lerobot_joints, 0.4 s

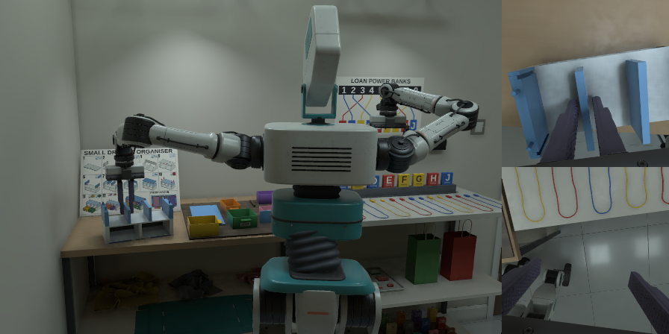R joints 128 57 -105 101 -66 103 -136, 420 -301 1138, 0 0 -100, 0 -100 0, 128. L joints 59 117 -74 92 -76 78 3, 207 664 964, 0 0 -100, 47 -88 0, 22. Torso joints 386. Base. Camera -1283 133 1416, 98 5 -19, 6 -100 1
{"right_j1.pos": 128.3, "right_j2.pos": 56.9, "right_j3.pos": -105.0, "right_j4.pos": 101.2, "right_j5.pos": -66.4, "right_j6.pos": 103.0, "right_j7.pos": -135.7, "right_grip.pos": 100, "left_j1.pos": 59.1, "left_j2.pos": 117.3, "left_j3.pos": -73.6, "left_j4.pos": 92.3, "left_j5.pos": -76.4, "left_j6.pos": 78.0, "left_j7.pos": 3.5, "left_grip.pos": 17, "t1.pos": 385.9, "forward.pos": 0.0, "left.pos": 0.0, "turn_left.pos": 0.0}

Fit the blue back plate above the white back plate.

{"right_j1.pos": 128.3, "right_j2.pos": 56.8, "right_j3.pos": -105.0, "right_j4.pos": 101.1, "right_j5.pos": -66.4, "right_j6.pos": 103.1, "right_j7.pos": -135.7, "right_grip.pos": 100, "left_j1.pos": 59.5, "left_j2.pos": 118.0, "left_j3.pos": -66.5, "left_j4.pos": 93.0, "left_j5.pos": -76.3, "left_j6.pos": 85.7, "left_j7.pos": 3.6, "left_grip.pos": 10, "t1.pos": 385.6, "forward.pos": 0.0, "left.pos": 0.0, "turn_left.pos": 0.0}
